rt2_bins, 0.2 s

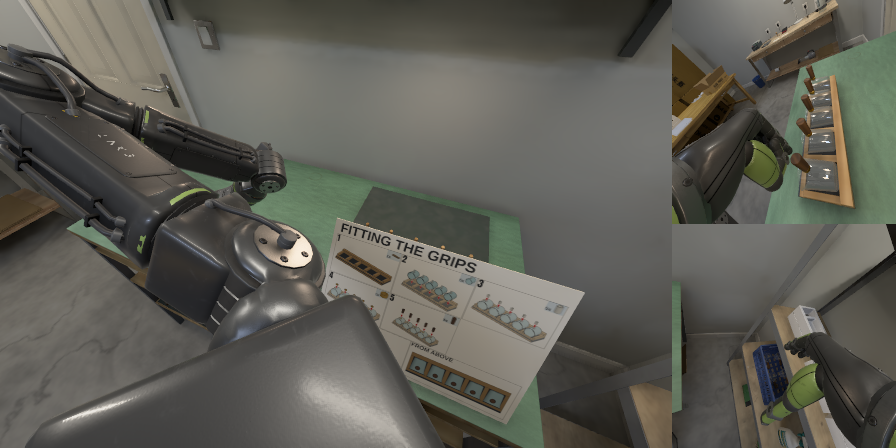R 505 -189 506, 0 0 -100, 100 0 0, 96, tips 15 -12 123, 21 106 124, 4 106 125, -13 107 122, -28 104 102. L -17 577 176, -11 20 -97, 93 -33 -17, 0, tips 21 -44 80, 17 -47 124, 6 -43 74, -10 -40 67, -22 -38 60. Base. Head 66 46. Camera 53 75 616, 28 63 -72, 91 -41 0

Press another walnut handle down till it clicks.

0 128 128 128 128 128 128 0 128 128 128 128 128 128 128 128 128 128 128 128 128 128 128 122 135 128 155 133 129 255 128 128 128 128 128 128 128 128 128 128 128 128 128 128 128 128 128 128 128 128
